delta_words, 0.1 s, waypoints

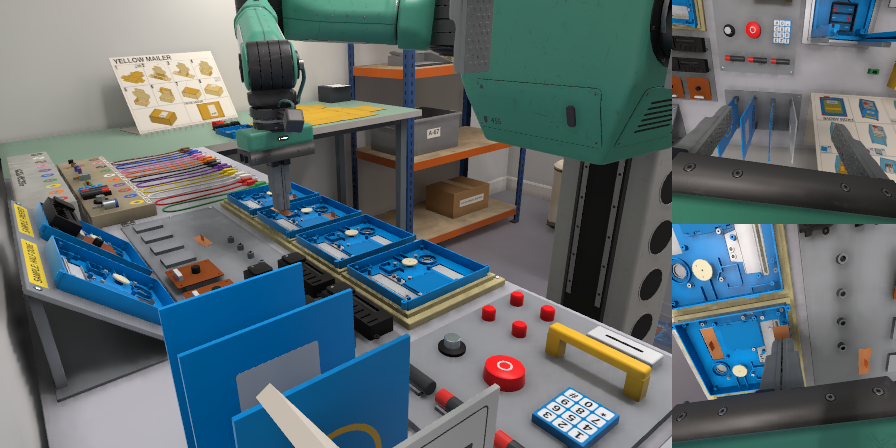R -100 251 741, 0 100 0, -82 0 -57, 0. L 107 14 246, 0 100 0, 47 0 -88, 110. Camera 307, -2 37 93, 100 5 0

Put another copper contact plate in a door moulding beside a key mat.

R right 93 down 1 near 31 cw 1 L away 1 tipaway 0
